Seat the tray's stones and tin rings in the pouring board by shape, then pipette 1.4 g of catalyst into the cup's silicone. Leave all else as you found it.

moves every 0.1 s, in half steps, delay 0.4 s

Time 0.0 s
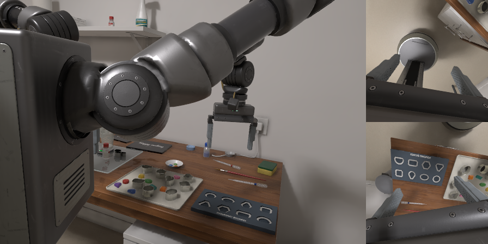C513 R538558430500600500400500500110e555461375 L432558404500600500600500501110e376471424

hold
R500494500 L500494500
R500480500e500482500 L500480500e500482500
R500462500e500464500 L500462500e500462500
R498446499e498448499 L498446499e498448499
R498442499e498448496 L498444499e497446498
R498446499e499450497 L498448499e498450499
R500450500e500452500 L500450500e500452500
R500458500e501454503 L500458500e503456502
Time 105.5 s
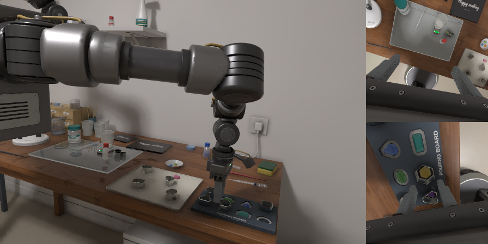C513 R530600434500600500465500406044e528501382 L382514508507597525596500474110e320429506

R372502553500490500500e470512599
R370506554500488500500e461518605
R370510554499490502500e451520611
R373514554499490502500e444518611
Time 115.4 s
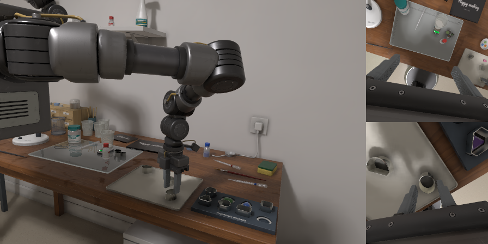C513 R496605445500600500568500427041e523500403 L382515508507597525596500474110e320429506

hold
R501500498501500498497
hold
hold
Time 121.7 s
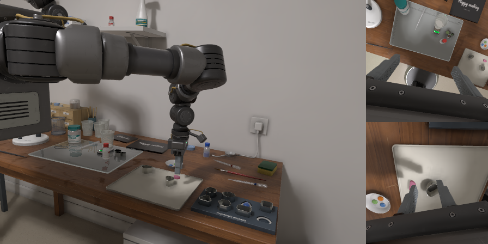C513 R495598476501600500489500401041e511501427 L382515508507597525596500474110e320429506

R427514547500490500500
R460508527500494500500
hold
R500500500
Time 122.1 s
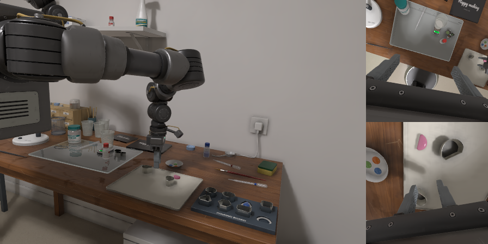C513 R474601489500600500500500400041e496505442 L382515508507597525596500474110e320429506

hold
hold
R500514500500492500500
R499528497500486500500
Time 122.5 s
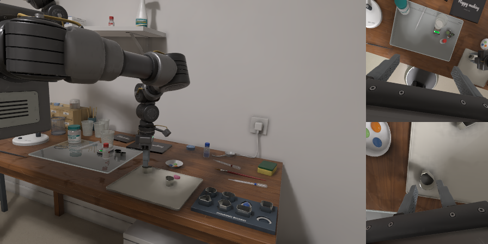C513 R466602494500600500504500400041e492506446 L382515508507597525596500474110e320429506

R499536497
R501530498
R502520501
hold
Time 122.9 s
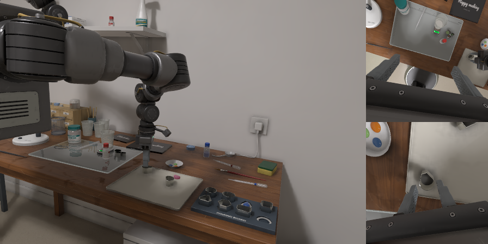C513 R466604494500600500506500400041e491507446 L382515508507597525596500474110e320429506

R500500500
hold
hold
hold
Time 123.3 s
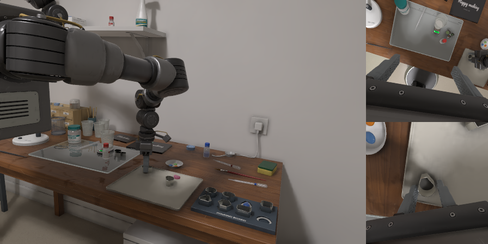C513 R466609494500600500510500400041e491510447 L382515508507597525596500474110e320429506

R500500500500500500497
hold
hold
R500500500500500500497
hold
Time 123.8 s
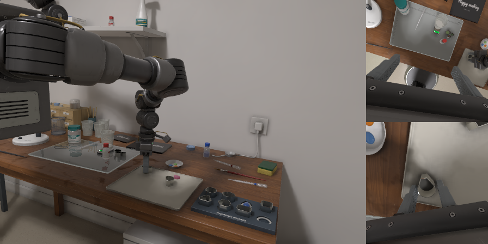C513 R466609494500600500510500400041e491510446 L382515508507597525596500474110e320429506

R500500500500500500497
hold
R500500500500500500497
R500498500
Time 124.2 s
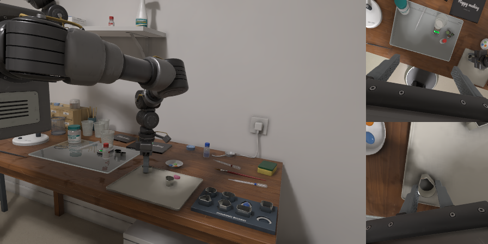C513 R466609494500600500510500400035e491510446 L382515508507597525596500474110e320429506

R500486500
R500472500e506474499
R500458500
R505456496500498500500
R525462482500490500500
R554474465500482500500
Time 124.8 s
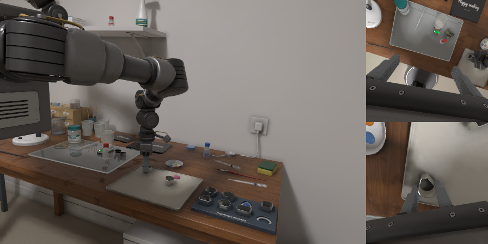C513 R466607494500600500510500400033e491508446 L382515508507597525596500474110e320429506

R586480447500472500500
R609482433499466502500
R619482428499464502500e578466419
R620486426500462500500e571468415
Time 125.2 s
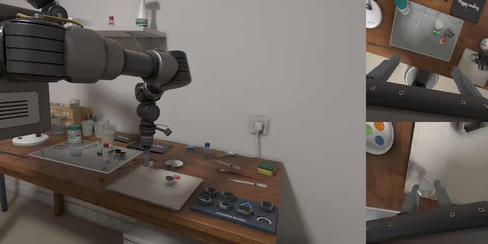C513 R469600492501600500513500401033e496502443 L382515508507597525596500474110e320429506

R619488428500460500500e561472416
R618494427500458500500e553478418
R618498427500458500500
R620498426500458500500
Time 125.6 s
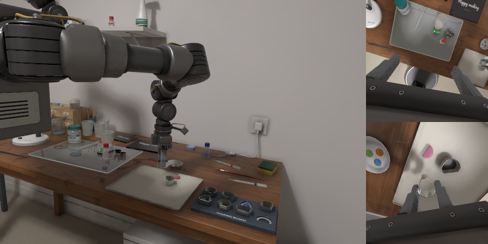C513 R489597480500600500534500406033e510496428 L382515508507597525596500473110e320430506

R622500427500456500500
R621502429500454500500e534506425
R619506428501456498500e527514430
R618510427500460500500e524520437
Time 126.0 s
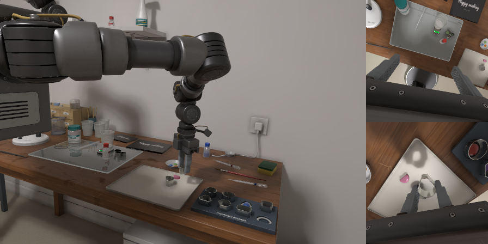C513 R511595466500600500558500419033e519493413 L382515508507597525596500474110e320429506

R619514428500462500500e515530448
R616516430500464500500
R601516438499468497500
R578514454499474497500e503524488
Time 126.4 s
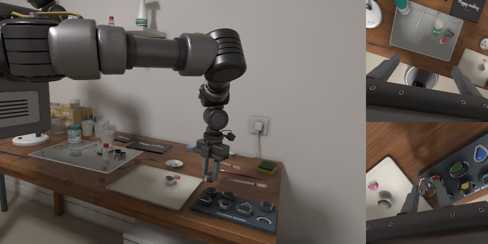C513 R534596452500600500579500438033e525495399 L382515508507597525596500474110e320429506

R543506475e502518492 Le499502497
hold
hold
hold
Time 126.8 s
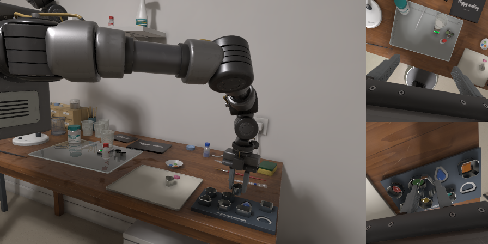C513 R553599441499600500589501455033e526498394 L382515508507597525596500474110e320429506

R500500500500498500500
R500500500
hold
hold
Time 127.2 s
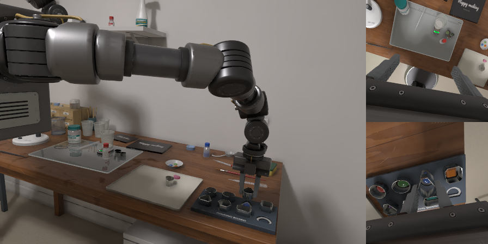C513 R559600437500600500592500461033e526501394 L382515508507597525596500474110e320429506

R500516500500496500500
R500532500500490500500
R500538500
R502530501
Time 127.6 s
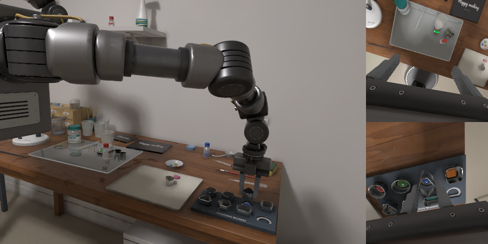C513 R559600437500600500592500462033e526501394 L382515508507597525596500474110e320429506

R500522500
R500514500
R500508500
hold
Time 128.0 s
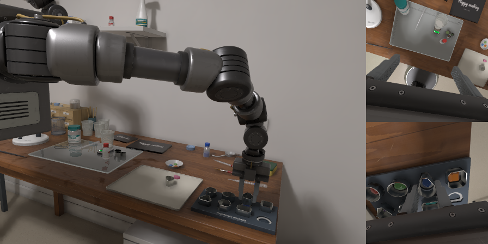C513 R559605438500600500594500466033e526504395 L382515508507597525596500474110e320429506

hold
hold
R500500500500500500507
hold
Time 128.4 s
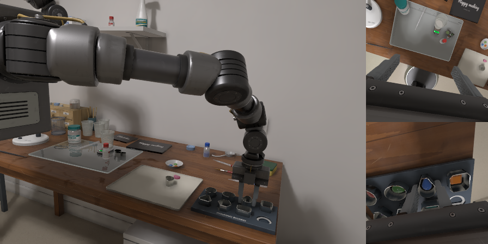C513 R559608437500600500594500466033e525506396 L382515508507597525596500474110e320429506

hold
hold
R500498500
R500490500
R500482500
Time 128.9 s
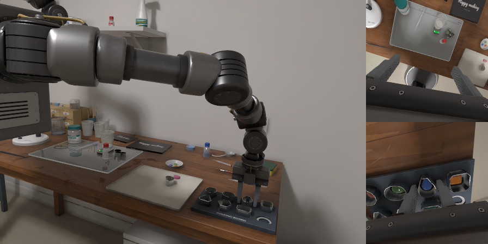C513 R559608437500600500594500466040e525506396 L382515508507597525596500474110e320429506

R500474500
R496470502500498500500
R476470516500486500500
R452476536500472500500
R424480559500458500500
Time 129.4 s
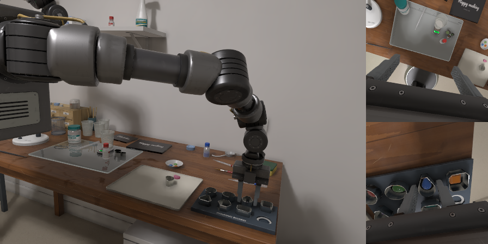C513 R559606437500600500594500466040e525504395 L382515508507597525596500474110e320429506

R408482570500448500500
R396484577500436500500
R395488579500428500500
R394494581500426500500
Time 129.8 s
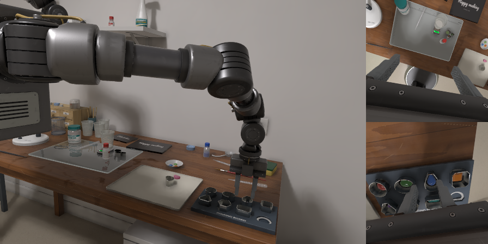C513 R553601442500600500597500477040e525500396 L382515508507597525596500474110e320429506

R394498581500426500500e470484576
R395504579499428502500e464490581
R395508579499426502500e457492586
R395514579500432500500
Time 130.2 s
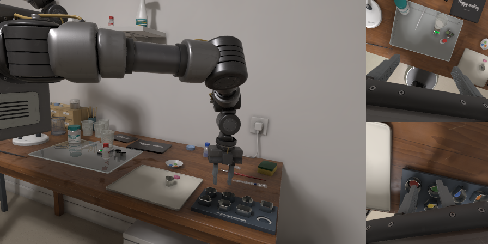C513 R537598454500600500599500513040e523497403 L382515508507597525596500474110e320429506

R399516577500440500500
R414516564502452501500
R435514549502462501500
R463510526500478500500
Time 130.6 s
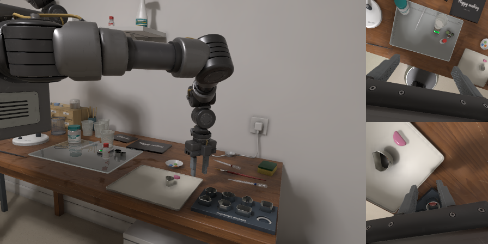C513 R515599471500600499578500562040e514495422 L382515508507597525596500474110e320429506

hold
hold
hold
hold
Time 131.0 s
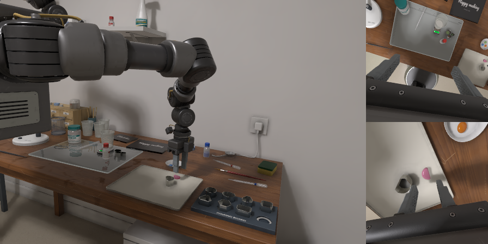C513 R501602482500600500558500582040e507497431 L382515508507597525596500474110e320429506

hold
R500518500500502500497
R501534498
R501542498500502500500
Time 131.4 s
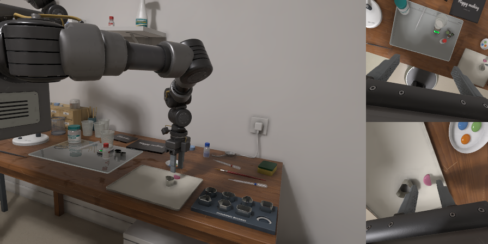C513 R499602483500600500554500584040e506497433 L382515508507597525596500474110e320429506

R501534498502502501497
R500520500
R498508499500500500497
hold
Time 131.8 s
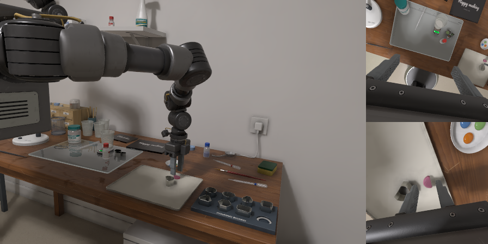C513 R499607483500600500555500583037e505501434 L382515508507597525596500474110e320429506

R500498500500500500497
hold
hold
hold
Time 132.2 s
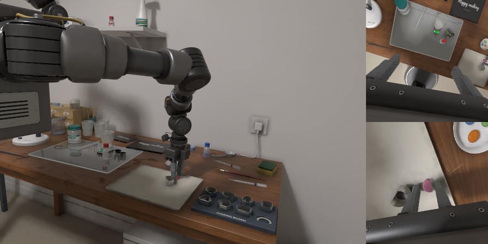C513 R499610483500600500556500583031e505503434 L382515508507597525596500474110e320429506

hold
hold
R500500500500500500497
R500500500500500500496
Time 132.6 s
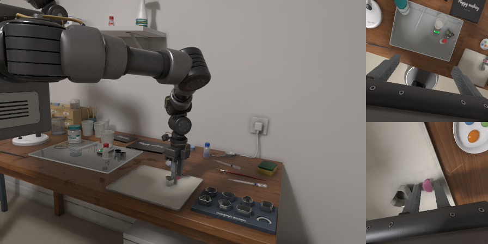C513 R499609483500600500556500583028e505503434 L382515508507597525596500474110e320429506

hold
R498500499500500500497
hold
R500500500500500500497
hold
R500500500500500500497
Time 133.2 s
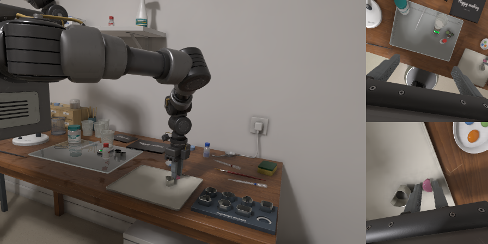C513 R499610483500600500556500583024e505503434 L382515508507597525596500474110e320429506

hold
hold
R500492500
R500480500
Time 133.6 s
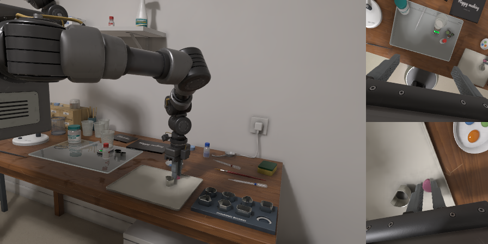C513 R499610483500600500556500583017e505503434 L382515508507597525596500474110e320429506

R500466500
R500456500
R512456488500514500500
R532466470500538500500
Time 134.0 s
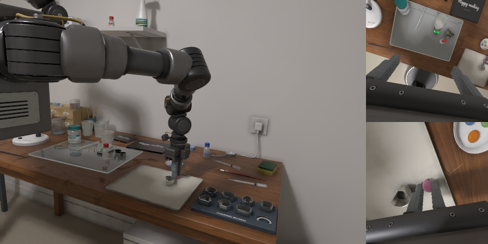C513 R499608483500600500556500583017e505502434 L382515508507597525596500474110e320429506

R560478445500568500500
R582482424500588500500
R594482412500602500500
R591484413499604502500
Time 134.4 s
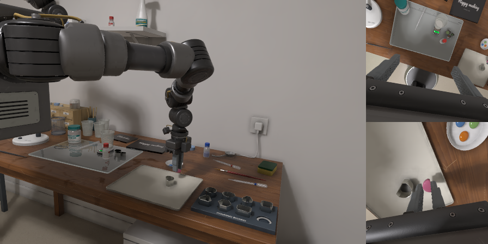C513 R500601482500600500560500580017e507497432 L382515508507597525596500474110e320429506

R587488420499606502500e541500415
R582492424498610499500
R581496425498612499500
R586498421498614499500
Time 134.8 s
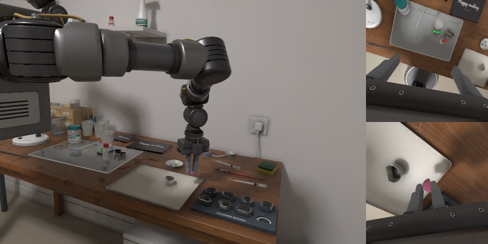C513 R515598468500600500594500535017e517497418 L382515508507597525596500474110e320429506

R588500418500614500500
R584502420500612500500
R582504424500610500500
R584506425500608500500
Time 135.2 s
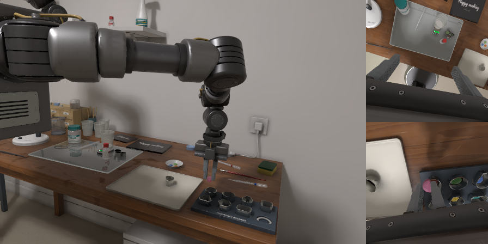C513 R530596454500600500593500464017e524497402 L382515508507597525596500474110e320429506

R588512418498606499500
R594516412498606499500
R591516417500598500500
R574514433500582500500
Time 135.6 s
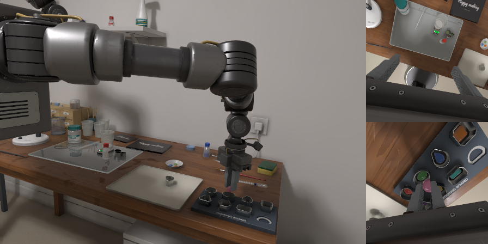C513 R549597437500600500538500407017e528502386 L382515508507597525596500474110e320429506

R550510453500558500500
R521504480499528497500
hold
hold
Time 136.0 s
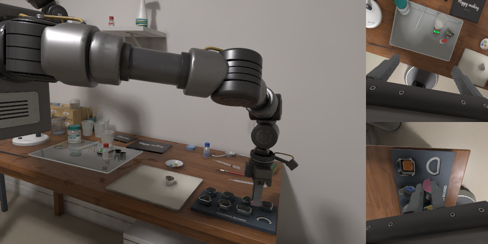C513 R565600421499600500475500403017e528506380 L382515508507597525596500474110e320429506

R500500500500500500500
hold
hold
R498520499
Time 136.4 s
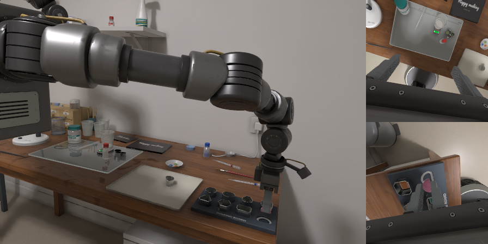C513 R568600419500600500463500407017e528507379 L382515508507597525596500474110e320429506

R498538499e499516513
R498544499
R500530500
R500516500
